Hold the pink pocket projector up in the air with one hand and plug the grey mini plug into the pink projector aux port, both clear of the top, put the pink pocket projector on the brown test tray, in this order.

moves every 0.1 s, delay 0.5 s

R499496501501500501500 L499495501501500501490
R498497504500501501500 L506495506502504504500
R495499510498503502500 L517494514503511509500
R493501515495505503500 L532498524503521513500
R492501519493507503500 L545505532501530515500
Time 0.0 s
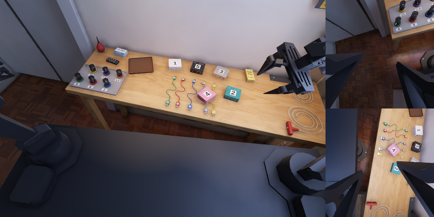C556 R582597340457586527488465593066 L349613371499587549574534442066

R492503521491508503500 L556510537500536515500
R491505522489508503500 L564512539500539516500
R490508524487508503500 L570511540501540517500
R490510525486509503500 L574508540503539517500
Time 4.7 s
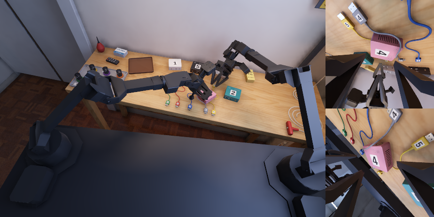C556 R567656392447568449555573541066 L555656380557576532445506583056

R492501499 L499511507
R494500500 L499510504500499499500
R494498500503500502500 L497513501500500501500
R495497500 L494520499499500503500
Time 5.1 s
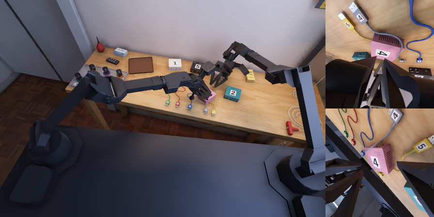C556 R565659392443565449553576537066 L556657380559575531445509583013

L490524495497500506500
L486530489496500508500
L483531486495500509500
L483529487496500508500
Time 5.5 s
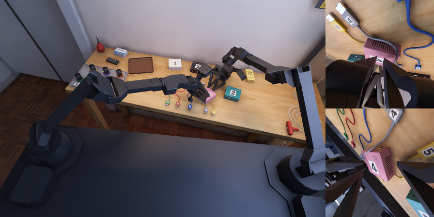C556 R563662391440563450553577535066 L555663382559575531444510582013

L485526488
L487522490497500505500
L489520491
hold
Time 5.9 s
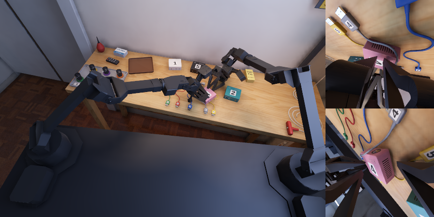C556 R563663391440563450552577536066 L554663381558576530444510583013

hold
hold
L493519494498499504500
R498493501501501501484
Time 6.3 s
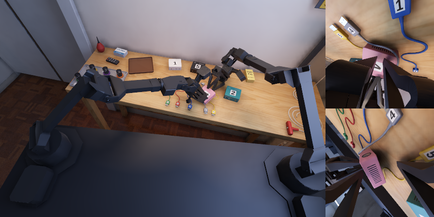C556 R563663391440563450552577536066 L552663379557576530445509583013

R494487499501500503500
R489477495501500506500
R485471491500500508500
R483469490500500509500
R485470493501500508460
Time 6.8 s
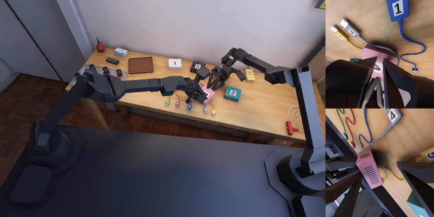C556 R563663391440563450552578536062 L552663379557576530445509583013

R490476497502500505460
R491479499503500503470
hold
hold
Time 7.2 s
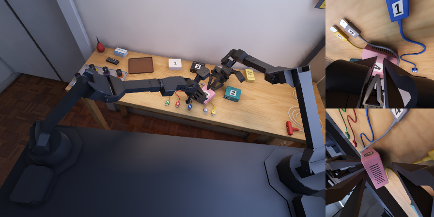C556 R561661388437559449549581533050 L552663379557576530445509583013

hold
R495479501 L493484494500500499500
R499477503504500502500 L490452494502500496540
R508470507505500501500 L483431497501501495540
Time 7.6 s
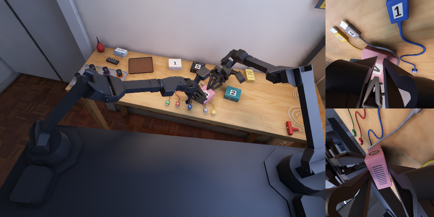C556 R559659387435556449546583532029 L552664379557577530444509583013

R518460512508499502500 L481409505501503493534
R520446513514495504500 L479405514499505492500
R515436513521491508500 L477415521497506492500
R501438509527486511500 L477427523496507492500
R488447504530484512500 L479436519496507492500
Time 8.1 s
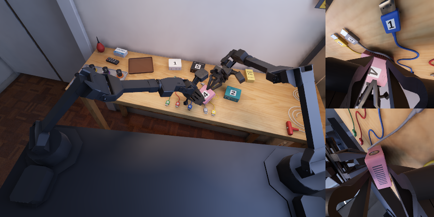C556 R559659387435556448546583532029 L548661377555578529444509583052

R480457502531482513500 L484443512497507491500
R476462501531482513500 L488449506498506491500
R476465501531481513500 L493458502
R478466502531482512500
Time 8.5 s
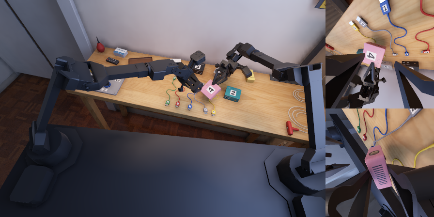C556 R565648389436559451538580547029 L541641381561576522452513587058

R480467502531482512500 L499472499
R480467502531483512500 L500474499502501496500
R481469500529483511500
R482471500527484510500
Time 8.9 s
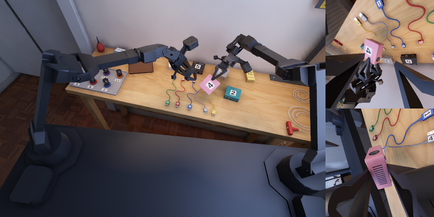C556 R559642390437565457515565575029 L536632385566574515459519589058

R484473499524486508500
R485474499521488508500
R488475499518490507500
R490476500516492506500
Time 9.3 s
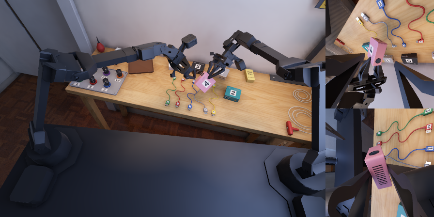C556 R553638390437569464491540591029 L536631385566574514460520589058

R493477500512495504500
hold
hold
hold
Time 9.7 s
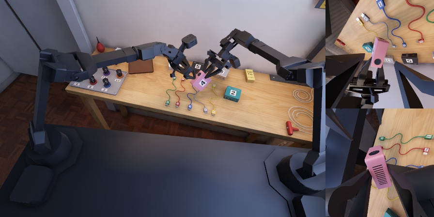C556 R549636390437571469475519595029 L536631385566574514460520589058

hold
L509489502502501496494
L517503503501501497486
L524512503501501497500
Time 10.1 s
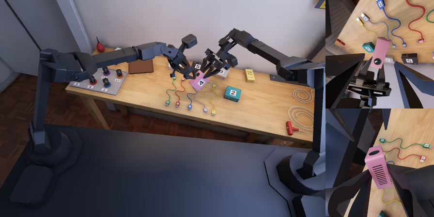C556 R548636390437572471470513595029 L536631385566574514460520589058

L525518502
L523512501501501497500
L519505501
L513498502501501497500
L509492502
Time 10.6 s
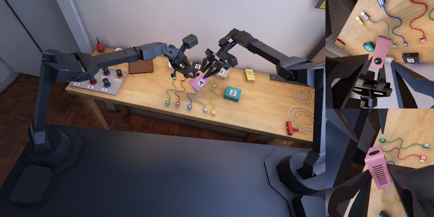C556 R548636390437572471470513595029 L539634386566574513461520590044

hold
L505488501501500497460
L504488501501500497460
L504488501501500497464
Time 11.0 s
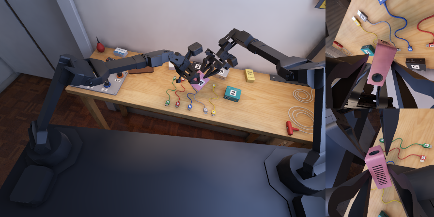C556 R548636390437572471470513595029 L544642385566574512461520590044

hold
hold
hold
R498478500505499503521
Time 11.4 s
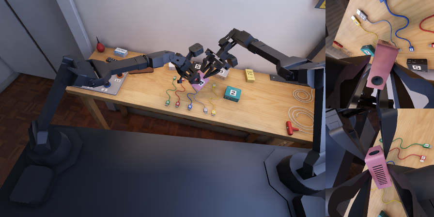C556 R548636390437572471470513595029 L544642386567574512462520590029

hold
L504487500
hold
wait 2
R504472504 L491476497500500496500
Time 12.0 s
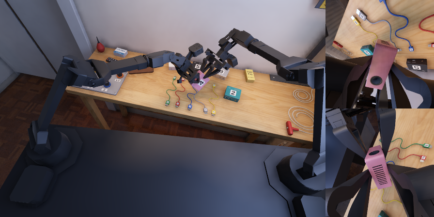C556 R548636390437572471470512595050 L544642386567574512462520590029

R509465508505501502472 L478465493497499495500
R513464515506505499500 L474452492488497493500
R516472521507509495500 L478436494479494489500
R514492521506512491500 L483438494471493488500
R511510520505514488500 L486446492467494488500
R508520520506515487500 L488451490466495486500
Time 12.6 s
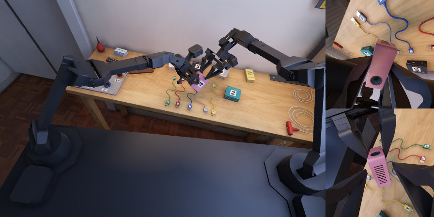C556 R548634390437572470469512594030 L542645384565575509462522590029

R508526519506514487500 L490452489466496484500
R507528518507512488500 L490450491467495481500
R506529517506511489500 L490449493468495480500
R506528515506509491500 L490447497470494477500
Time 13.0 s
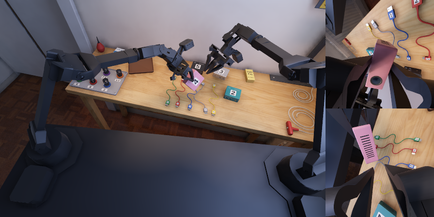C556 R553635396442578479482513597022 L535635382570571492458550576029

R505525513506508493500 L490447500471493476500
R505523511505506494500 L491451504474492475500
R504521510505506495500 L491457506476492476500
R503518508504505496500 L491463508479492477500
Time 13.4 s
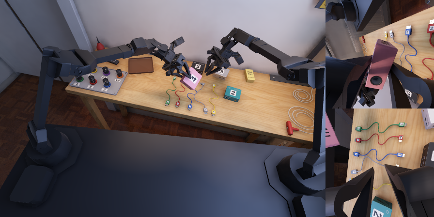C556 R556645402451587492498509600022 L531629379580553472463580547029

R502516507504504496500 L491468509482493479500
R501513506504503497500 L491472509485494482500
R501510505503503498500 L492475508489495485500
R500506504503502499500 L495481506493496490500
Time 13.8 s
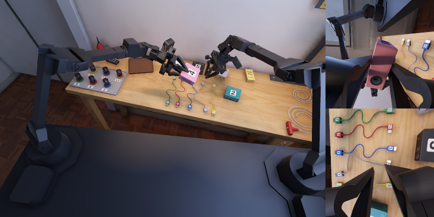C556 R558654405458591499507504600022 L529622380591524466480597516029

hold
hold
hold
R498496501501500500500
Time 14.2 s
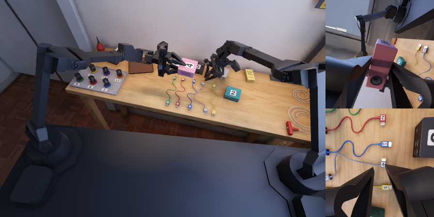C556 R559660407461592504511500599022 L526617382595501470497600497029

hold
hold
hold
R496489503503507502500
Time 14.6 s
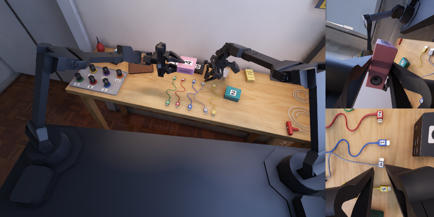C556 R560661408462592505512499599022 L526616383596498472501600493029

R495484504504514502500
R495485504505519503500
R494482505506520503500
R494485505506519503500
R495491504505518502500
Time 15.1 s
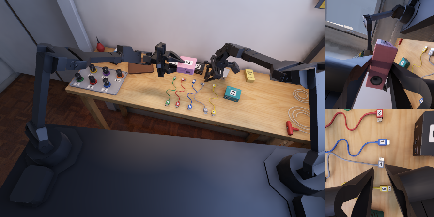C556 R560662408462592505514500599022 L526616383596498472501600493029

R496500502503512501500
R497506501502506501500
R498503501 L499488500
R499502501
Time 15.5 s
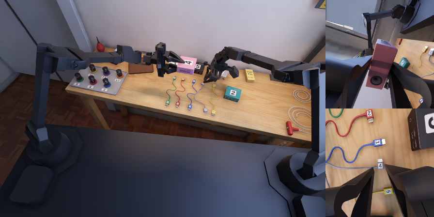C556 R559664408464592514536500593022 L526616383596498472501600493029

hold
L499488500
R498496501501500501478
hold
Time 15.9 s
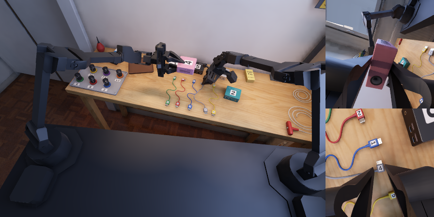C556 R558667408465592519545499589022 L526616383596498472501600493029

hold
hold
hold
hold
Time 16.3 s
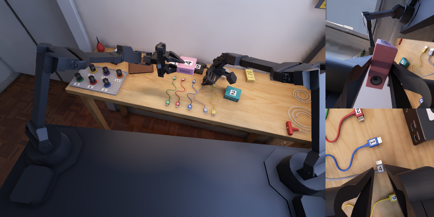C556 R558668408465592519546499589020 L526616383596498472500600493029

R498497500501500500522
hold
hold
hold
hold
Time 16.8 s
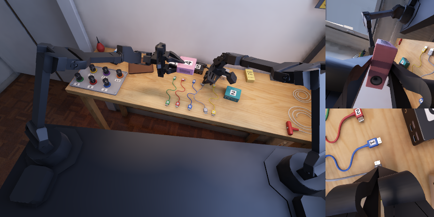C556 R558668408465592519546499589000 L526616383596498472500600493029

hold
R498488499502499501500
R498482499503499501500
R499489496502499501500
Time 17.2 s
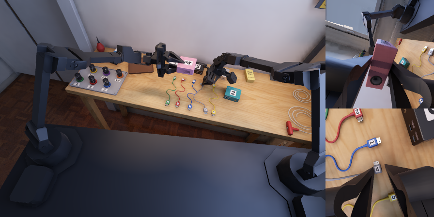C556 R559668408465592519546499589022 L526616383596498472500600493029

R500495496501500501500
R499496498
hold
hold
R499495499501499500500
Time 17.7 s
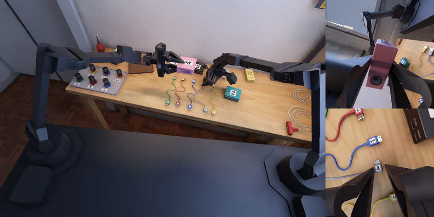C556 R559668407465592518546499589022 L526616383596498472500600493029

R499495499501499500478
hold
hold
hold
hold
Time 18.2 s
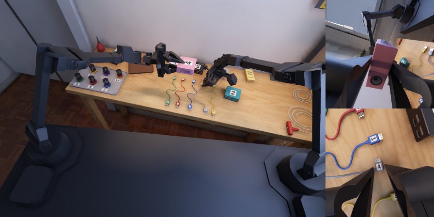C556 R559669407465592519546499589022 L526616383596498472500600493029

hold
R497476497502499500500 L504484500501500496500
R496455495502498501500 L508482499
R496436488502497501500 L512479499
R494420483503496502500 L515478498502500496500
R494417475503495502500 L515479498
R494420468501494502500 L515479499502500496500
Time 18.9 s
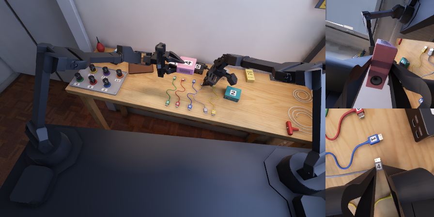C556 R559668407465592519546499589014 L526616383596498472500600493029

R495423463500493502500 L514480499502500496500
R495425461500494501500 L513480499
R496428459501494501500 L512480499
R495431459501494501500 L512480499502500497500
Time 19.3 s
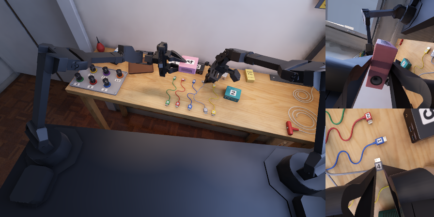C556 R559655402465592517544500590014 L528614382596497472501600493029

R496435460501494501500 L511481499
R497439464502495501500 L510481499503500497500
R499444469502496501500 L510482499
R502449475503496501500 L509482499503500496500
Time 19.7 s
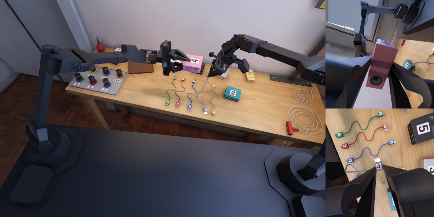C556 R558635391464592512538503592014 L532612381596496472502600493029

R507455482503497501500 L509482499
R511461488503498502500 L508483500
R510468494 L506483500
R507475498
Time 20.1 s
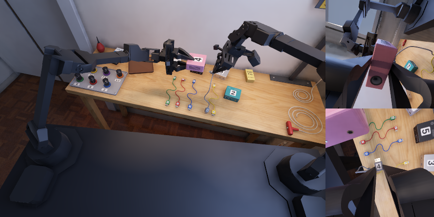C556 R557619379464593508532504594014 L535610381596496472503600494029

hold
hold
hold
hold
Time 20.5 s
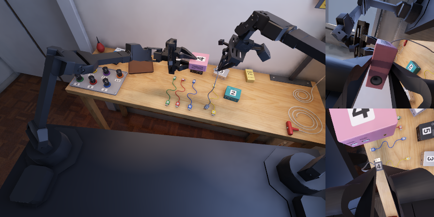C556 R558611373465593506529505596014 L538609381596495471504600495029

R494482502499499503500
R488482504495498504500
R484482506492498504500
R485484506492498504500
